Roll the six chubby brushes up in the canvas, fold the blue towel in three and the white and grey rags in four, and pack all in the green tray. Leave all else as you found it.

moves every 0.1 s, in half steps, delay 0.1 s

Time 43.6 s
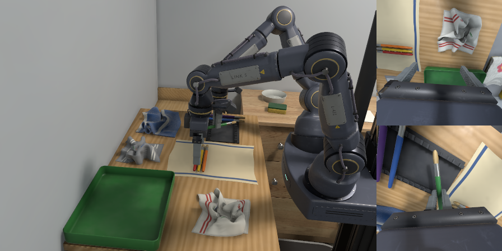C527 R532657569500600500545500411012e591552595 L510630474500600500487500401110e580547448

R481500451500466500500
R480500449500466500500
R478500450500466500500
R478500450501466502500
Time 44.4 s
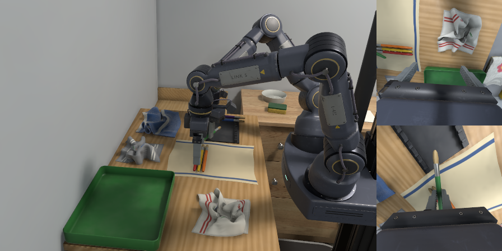C527 R523657548500600500583500444012e577559589 L510630474500600500487500401110e580547448

R480500449498464501500
R478500450500464500500
R479502454501466502500
R482504455501466502500
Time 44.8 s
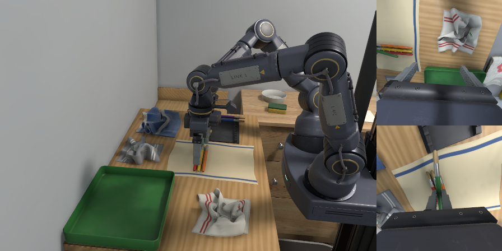C527 R518658538500600500594500467012e571564584 L510630474500600500487500401110e580547448

R486510464500472500500
R492518477500486500500
R495522491
R499524498498498501500
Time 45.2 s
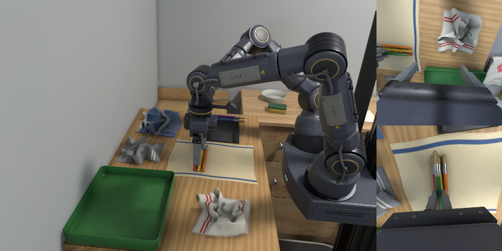C527 R514661530500600500599500486012e565569579 L510630474500600500487500401110e580547448

R502524499
R502524501500500500500
R502516501
R502510501
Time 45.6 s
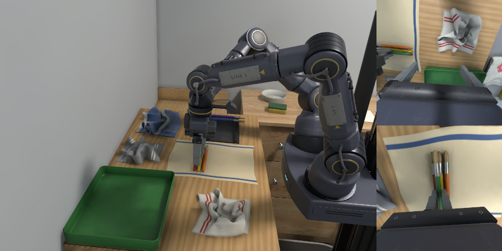C527 R514666530500600500599500486012e563571579 L510630474500600500487500401110e580547448

R502504499
hold
hold
hold
R502500501
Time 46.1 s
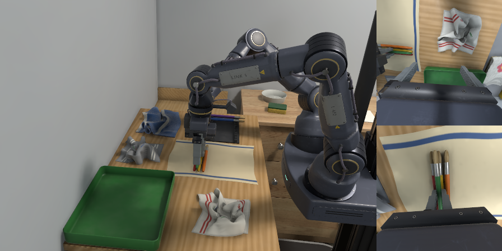C527 R514667530500600500599500486012e563571578 L510630474500600500487500401110e580547448

hold
R501502502
hold
hold
hold
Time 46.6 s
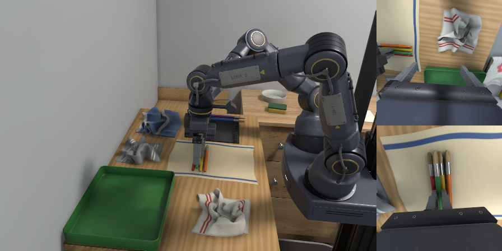C527 R514667530500600500599500486012e563571578 L510630474500600500487500401110e580547448

R502500499
hold
hold
R502500499500500500510
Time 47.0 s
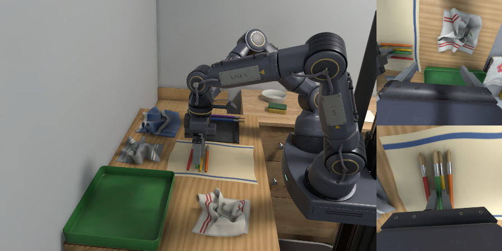C527 R514667530500600500599500486012e563571578 L510630474500600500487500401110e580547448

R502500499500500500505
hold
hold
R502500501
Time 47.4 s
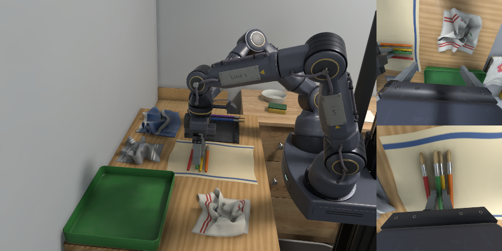C527 R514667530500600500599500486017e563571578 L510630474500600500487500401110e580547448

hold
hold
hold
hold
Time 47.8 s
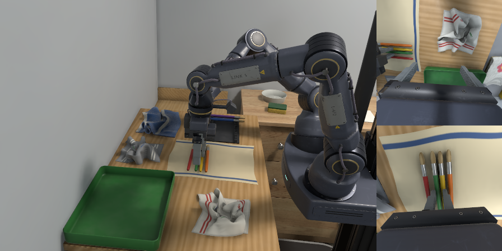C527 R514667530500600500599500486017e563571578 L510630474500600500487500401110e580547448

R502496501500500500510
R502490501
R502478499
R502466501
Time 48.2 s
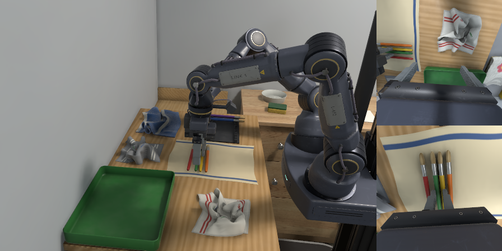C527 R514665530500600500599500486027e564570579 L510630474500600500487500401110e580547448

R504460507501502502500
R507462517501508502500
R515474531500520500500
R521486546500530500500e523482531
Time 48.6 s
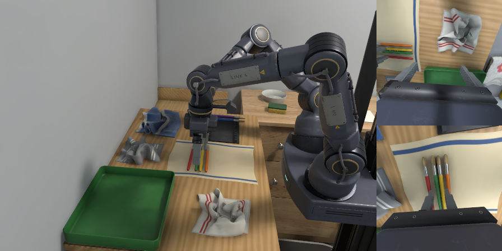C527 R515658533500600500598500479027e568566581 L510630474500600500487500401110e580547448

R523494556500534500500
R524496558500536500500
R524498558500536500500
R526498557500536500500
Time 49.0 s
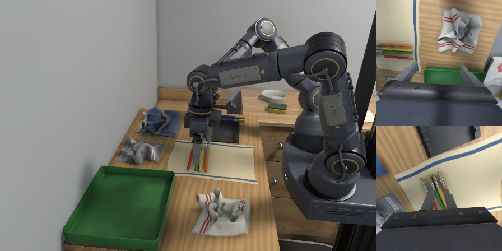C527 R519658543500600500591500458027e573563586 L510630474500600500487500401110e580547448

R526498559500536500500
R526496559500536500500
R525496560500536500500
R524498558500534500500
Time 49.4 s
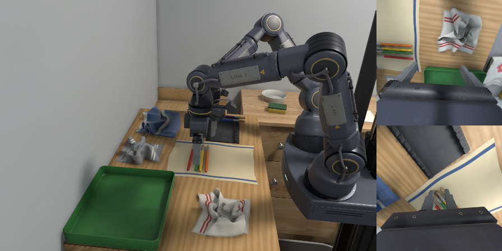C527 R525657556499600500577501436027e580558592 L510630474500600500487500401110e580547448

R524498558500534500500
R526498559500536500500
R526498559500536500500
R526498557499536498500
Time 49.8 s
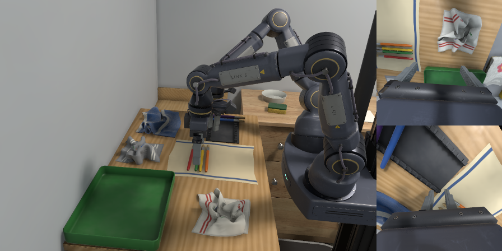C527 R530657569499600500555500417027e589554596 L510630474500600500487500401110e580547448

R524498558499536498500
R524498558500536500500
R526498559502536499500
R526496557502536499500
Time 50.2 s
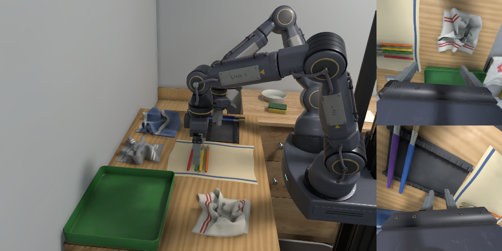C527 R535657580500600500535500406027e594552599 L510630474500600500487500401110e580547448

R524496558500536500500
R526498557500536500500
R526498557500534500500
R525500555500534500500
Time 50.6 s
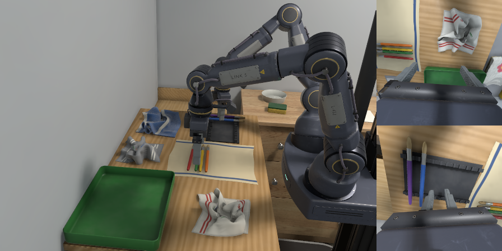C527 R540657594500600500506500400027e602550601 L510630475500600500487500401110e580547448

R522504550500532500500
R518512543500530500500
R512522528500518500500
R508530512
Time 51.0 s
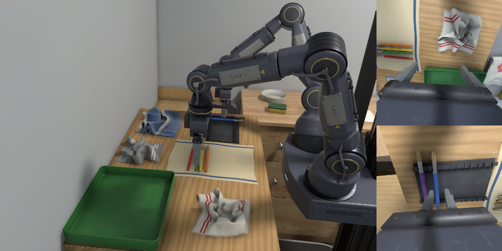C527 R544659602500600499486499401027e604550602 L510630475500600500487500401110e580547448

R505530505
R504526501
R502518499
R500512500
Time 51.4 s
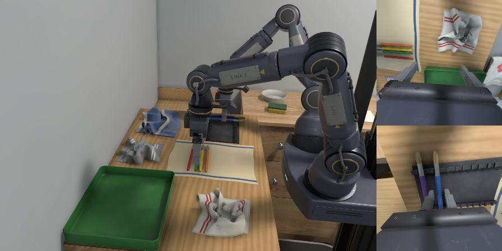C527 R545665603500600499486499401027e601551603 L510630475500600500487500401110e580547448

hold
hold
R501498498
hold
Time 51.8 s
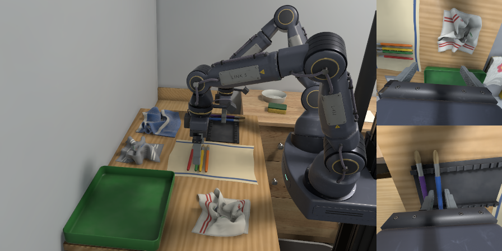C527 R544666603500600500486500401027e600552603 L510630475500600500487500401110e580547448

R502498499500502500495
hold
hold
hold
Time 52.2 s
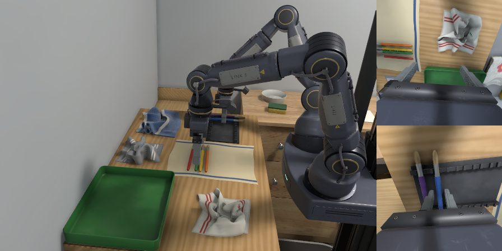C527 R544666603500600500486500401024e600552603 L510630475500600500487500401110e580547448

R502498499501500502495
hold
R502500499500500500495
hold
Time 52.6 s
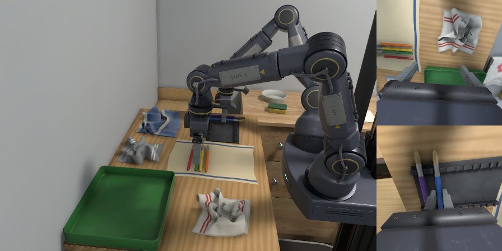C527 R544666603500600500486500401012e600552603 L510630475500600500487500401110e580547448

R501500498500500500497
hold
R502500499500500500497
R502500499500500500497
R502500499500500500497
R502500499500500500497
R502500499500500500497
R502498499500500500497
R502494499500500500497
R502488499500500500497
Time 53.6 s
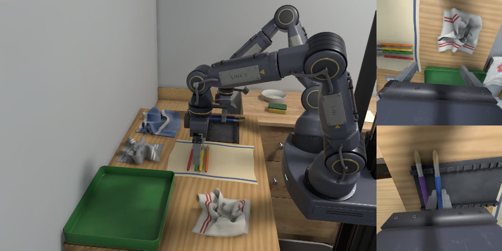C527 R544666603500600500486500401012e600552603 L510630475500600500487500401110e580547448

R502478499500500500497
R501468498500498500497
R497464490500496500497
R495464481500490500497
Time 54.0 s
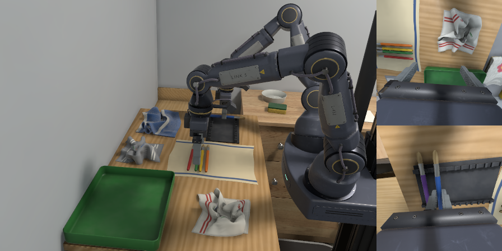C527 R544661603500600500487500401012e603550603 L510630475500600500487500401110e580547448

R489476466500480500497
R485488452500470500497
R483496445500464500497
R482498443500464500497
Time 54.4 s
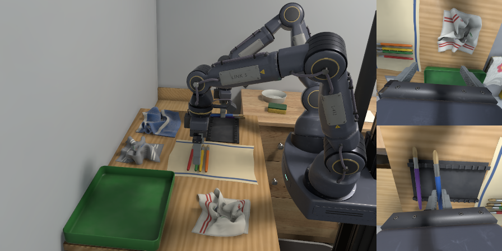C527 R541657594500600500506500400012e602550601 L510630475500600500487500401110e580547448

R482500441500464500497
R482500441500464500497
R482500441501464502497
R482500441501464502497e472512495
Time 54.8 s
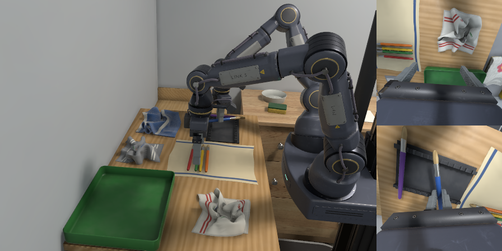C527 R537657583500600500529500404012e598551599 L510630475500600500487500401110e580547448

R482500441500464500497
R480500443500464500497
R482500441498466501497
R482500441498466501497
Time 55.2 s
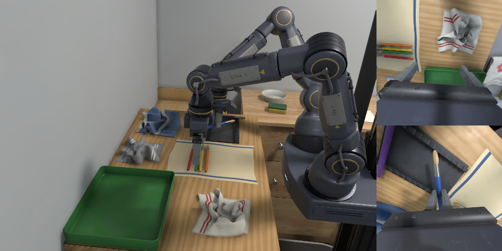C527 R532657569500600500555500417012e590554597 L510630474500600500487500401110e580547448

R482500443500464500497
R480500443500464500497
R482500443500466500497
R482498443501466502497
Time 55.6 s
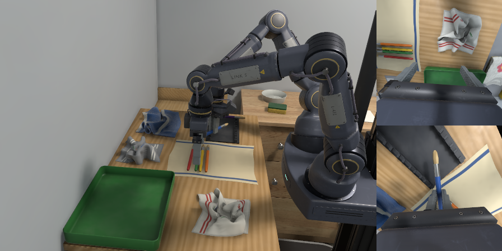C527 R528657557500600500575500433012e583556593 L510630474500600500487500401110e580547448

R482498441501464502497
R482500443498464501497
R480500441498464501497
R480500441500464500497
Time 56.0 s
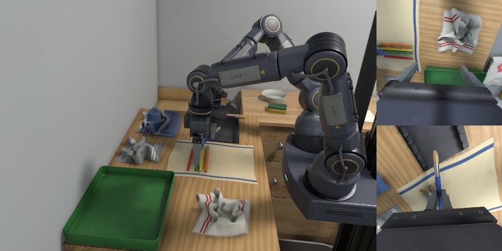C527 R523657545500600500589500455012e576560588 L510630474500600500487500401110e580547448

R482500443500464500497
R482502443500464500497
R484504450501468502497
R489510459501474502497
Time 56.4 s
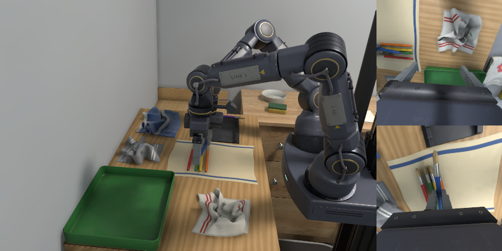C527 R519658533500600500598500479012e569564582 L510630474500600500487500401110e580547448

R495518474498484501497
R497522488498494501497
R499522498500500500497
R502520499500500500497
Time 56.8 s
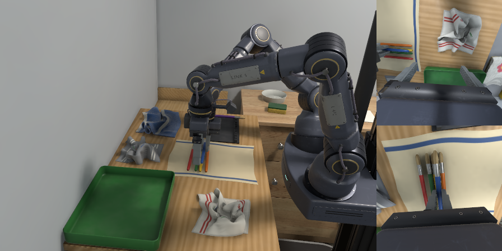C527 R518662530500600500599500486012e566567580 L510630474500600500487500401110e580547448

R502514499500500500497
R502508501500500500497
R501502502500500500497
R502500501500500500497
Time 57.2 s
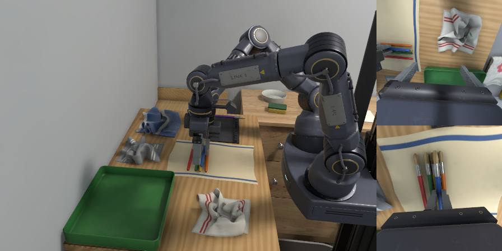C527 R518665530500600500599500486012e565568579 L510630474500600500487500401110e580547448

R502498501500500500497
R502498501500500500497
R502498501500500500497
R504498501501500502497
R508498500501500502497
R514498498500500500497
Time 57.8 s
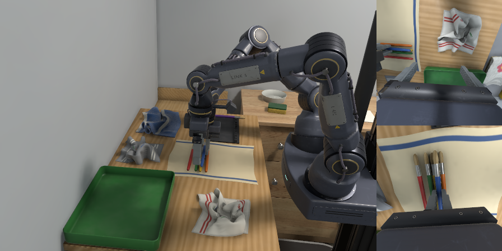C527 R518665530500600500599500486012e566568579 L510630474500600500487500401110e580547448

R520500499500500500497
R526500497500500500497
R526500497500500500497
R522506498500500500497
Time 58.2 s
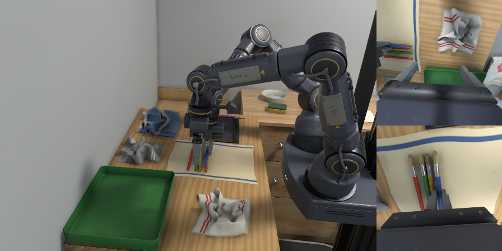C527 R522665529500600500599500486012e567567579 L510630474500600500487500401110e580547448

R514510498500500500497
R508510500500500500497
R504508499500500500497
R502504501500500500497
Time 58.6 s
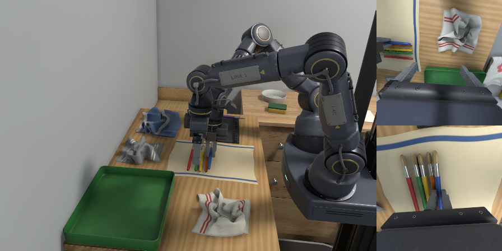C527 R525667529500600500599500486012e567566579 L510630474500600500487500401110e580547448

R500500500500500500497
R501498502500500500497
R502500501500500500497
R502500501500500500505
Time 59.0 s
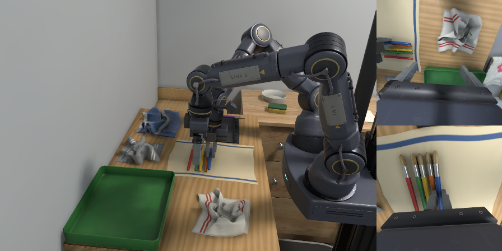C527 R524667529500600500599500486012e567566579 L510630474500600500487500401110e580547448

R502500501500500500510
R502500499500500500505
hold
hold
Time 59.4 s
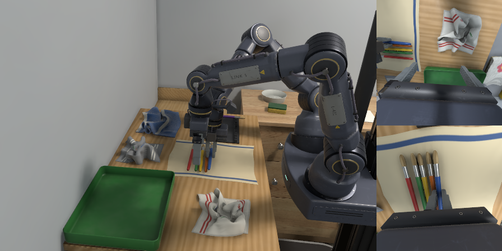C527 R524667529500600500599500486013e567566579 L510630474500600500487500401110e580547448

R502500501
hold
hold
hold
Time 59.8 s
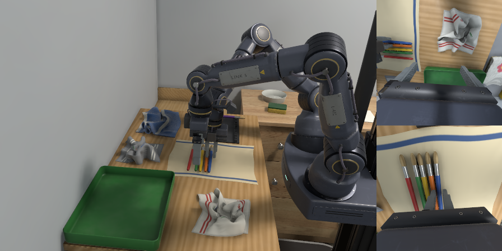C527 R525667529500600500599500486017e567566579 L510630474500600500487500401110e580547448

hold
hold
hold
R502496501500500500510
R502490501
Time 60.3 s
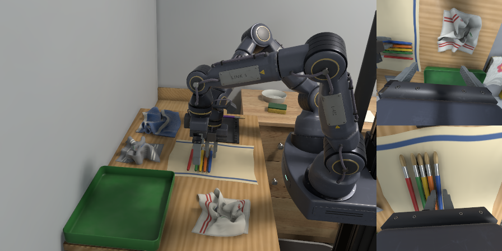C527 R525667529500600500599500486017e567566579 L510630474500600500487500401110e580547448

R502478499
R502468499
R504462507500504500500e514490515
R505462519500508500500
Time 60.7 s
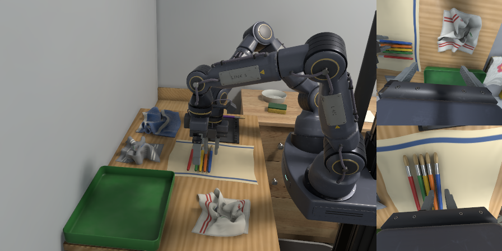C527 R525661529500600500599500485027e569564581 L510630474500600500487500401110e580547448

R510472537500518500500
R514484552500530500500
R517494562500534500500
R518496568500536500500
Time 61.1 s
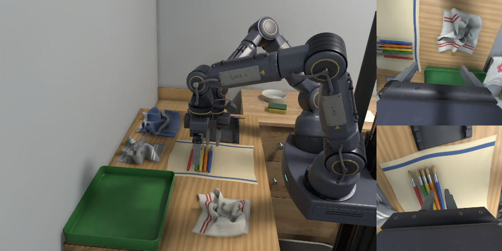C527 R527658537500600500596500471027e574561584 L510630474500600500487500401110e580548448

R518498568500536500500
R518498568500536500500
R520498565500536500500
R518498568500536500500
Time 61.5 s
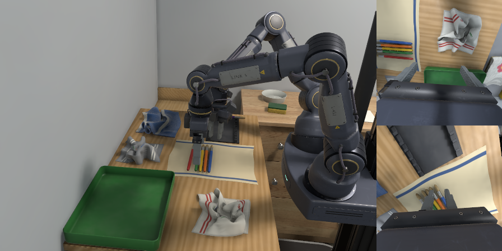C527 R530657551500600500585500447027e582557591 L510630474500600500487500401110e580548448

R518498566500536500500
R518498566500536500500
R518498566500534500500
R518498566500536500500
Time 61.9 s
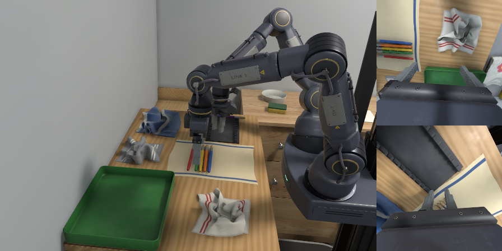C527 R534657565500600500568500427027e589554595 L510630474500600500487500401110e580548448

R518498566500536500500
R518498566500534500500
R518498566500536500500
R520498565502536499500
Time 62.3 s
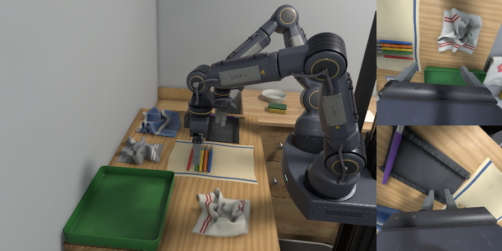C527 R538657580500600500544500410027e598551599 L510630474500600500487500401110e580548448

R520498565502534499500
R518496566500536500500
R518496566500536500500
R518498566500536500500
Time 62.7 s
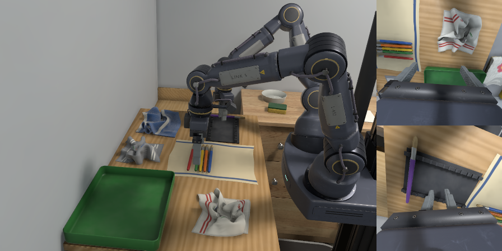C527 R542657594500600500519500402027e603550601 L510630475500600500487500401110e580548448

R518498566500536500500
R517498564500534500500
R516504560502534499500
R513512548502528499500
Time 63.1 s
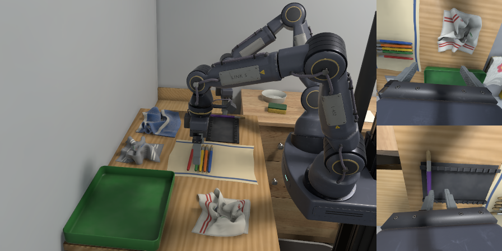C527 R545657607500600500494500400027e606550603 L510630475500600500487500401110e580548448

R508522531500518500500
R506530515
R503530503
R502526499
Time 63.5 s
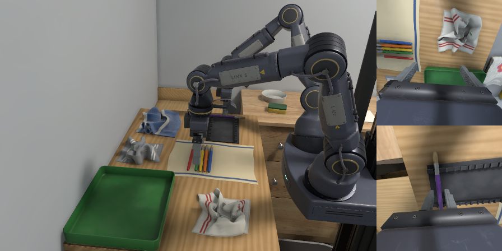C527 R546662612500600500486500401027e605551604 L510630475500600500487500401110e580548448

R502518499
R502512499
hold
hold
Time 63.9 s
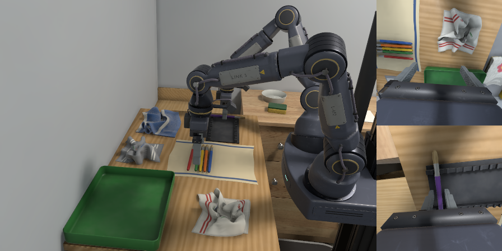C527 R546666612500600500486500401027e602553605 L510630475500600500487500401110e580548448

hold
R502498499500500500495
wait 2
R501498498501500502495
hold
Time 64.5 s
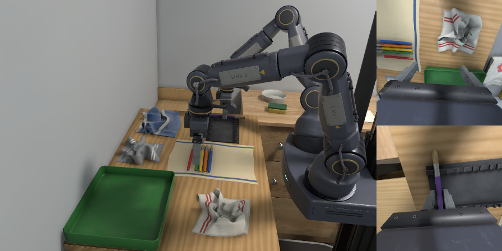C527 R546666612500600500486500401022e602553605 L510630475500600500487500401110e580548448

R502498499500500500495
hold
R502500499500500500496
hold
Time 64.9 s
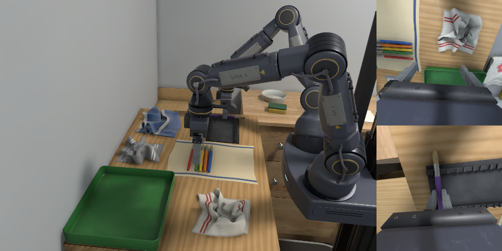C527 R546666612500600500486500401012e602552605 L510630475500600500487500401110e580548448

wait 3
R502494499
R502488499
R502478499
R501470498
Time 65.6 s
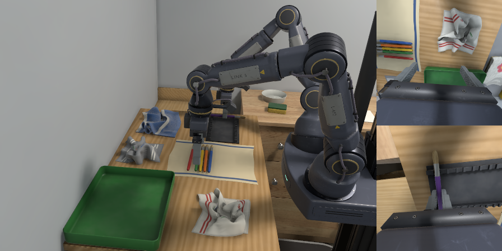C527 R546664612500600500486500401012e604552605 L510630475500600500487500401110e580548448

R499464490500496500500
R497462480500490500500
R492474465500480500500
R490486449500472500500
